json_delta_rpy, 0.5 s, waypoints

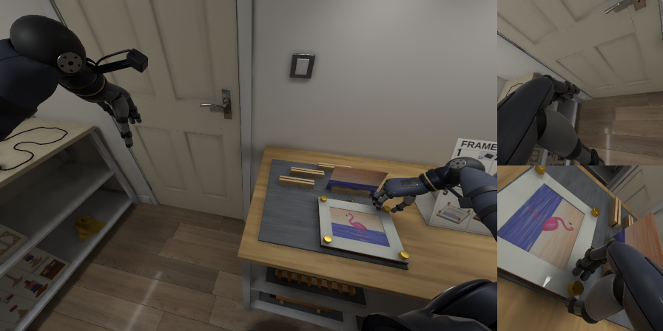R 363 -593 46, -1 0 -100, 56 83 -1, 31, tips 15 24 124, 24 69 125, 7 70 125, -10 40 66, -21 39 60. L 609 142 341, 0 0 -100, -100 0 0, 96, tips 15 12 123, 21 -106 124, 4 -106 125, -13 -107 122, -28 -104 102. Base. Camera 131 -24 586, 72 -21 -66, -28 -96 0

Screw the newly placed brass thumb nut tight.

{"right": {"position": {"x": -0.8, "y": -1.6, "z": 1.8}, "rotation": {"roll": 0.3, "pitch": -0.2, "yaw": 27.7}, "grip": 0.33, "thumb": {"thumb_x": 0.1, "thumb_y": -0.2, "thumb_z": 0.0}, "index": {"index_x": 0.0, "index_y": 0.1, "index_z": 0.0}, "middle": {"middle_x": 0.0, "middle_y": 0.1, "middle_z": 0.0}, "ring": {"ring_x": 0.0, "ring_y": 0.1, "ring_z": 0.0}, "little": {"little_x": 0.3, "little_y": -0.1, "little_z": 0.1}}, "left": {"position": {"x": 0.2, "y": 0.3, "z": -0.1}, "rotation": {"roll": 0.0, "pitch": 0.1, "yaw": 0.0}}}
